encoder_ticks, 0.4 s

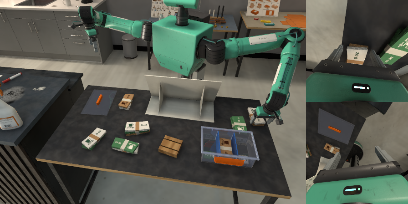R joints 107 78 -78 118 -73 114 -113, 423 -416 325, 0 -1 -100, -39 -92 1, 110. L joints 73 133 -106 123 91 -72 -155, 98 601 28, -18 -15 -97, 61 -79 1, 86. Torso joints 668. Base. Camera 1127 690 893, -58 -51 -64, -64 77 -2
3267,2935,1159,3394,1221,3339,766,110,2881,3557,843,3445,3086,1229,281,86,668,0,0,2048

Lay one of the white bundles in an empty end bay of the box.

3267,2935,1159,3394,1221,3340,766,110,2880,3556,844,3446,3086,1228,283,57,668,0,0,2048
